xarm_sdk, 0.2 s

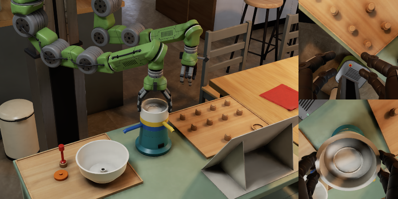R 598 63 206, 0 0 -100, 67 75 0, 108, tips 18 -63 148, 18 61 148, -18 62 148, -18 -62 149. L 494 369 182, 0 0 -100, 49 -87 0, 46, tips 18 31 147, 18 -31 147, -18 -30 146, -18 30 146. Base. Camera 1677 -914 1144, -64 56 -53, 65 76 2
right.set_servo_cartesian([598.3, 62.6, 206.1, 179.8, 0.1, 138.3])
right.set_gripper_position(727)
right.move_thumb(18.3, -62.8, 147.7)
right.move_index(18.4, 61.1, 148.4)
right.move_middle(-18.4, 62.1, 148.3)
right.move_ring(-18.4, -61.6, 148.6)
left.set_servo_cartesian([493.7, 369.0, 182.0, -180.0, -0.1, 29.3])
left.set_gripper_position(310)
left.move_thumb(18.4, 30.8, 146.6)
left.move_index(18.4, -31.2, 146.7)
left.move_middle(-18.4, -30.2, 146.3)
left.move_ring(-18.4, 30.1, 146.0)
base.move(0.0, 0.0, 0.0)

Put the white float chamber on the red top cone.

right.set_servo_cartesian([598.4, 62.7, 206.3, 179.8, 0.1, 138.3])
right.set_gripper_position(775)
right.move_thumb(18.4, -66.8, 147.5)
right.move_index(18.4, 65.1, 148.1)
right.move_middle(-18.4, 66.1, 148.0)
right.move_ring(-18.4, -64.9, 148.3)
left.set_servo_cartesian([493.8, 369.1, 182.0, -179.9, 0.0, 29.3])
left.set_gripper_position(309)
left.move_thumb(18.3, 31.2, 146.7)
left.move_index(18.4, -31.4, 146.5)
left.move_middle(-18.4, -29.9, 146.5)
left.move_ring(-18.4, 29.6, 146.2)
